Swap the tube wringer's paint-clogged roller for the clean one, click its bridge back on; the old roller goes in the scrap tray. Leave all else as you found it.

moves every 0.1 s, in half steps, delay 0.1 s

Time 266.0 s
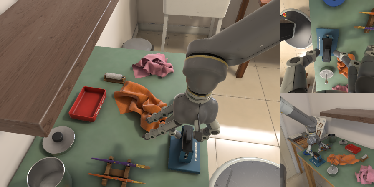C547 R534644341501600500401501516040t500465676i530621660m500528677r470621660e615517339

R502506501t500501500i500504496m500504501r500505496
Ri500505496
Rr500503497
Ri500503497m500499500
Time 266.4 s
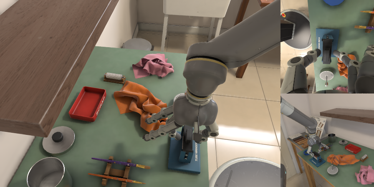C547 R534645341500600500401500517040t500467675i530623659m500530678r470624657e614518339

Rt500504500m500495500
hold
Rm500495500
Rt500504500m500495500
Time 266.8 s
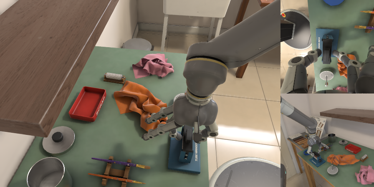C547 R534645341500600500401500517033t500470675i530625657m500526678r470624657e614518339

Rt500504500m500495500
Rm500495500
Rt500504501m500499500
Rt500500501m500498499
Rt500511496i500496504m500481492r500496503
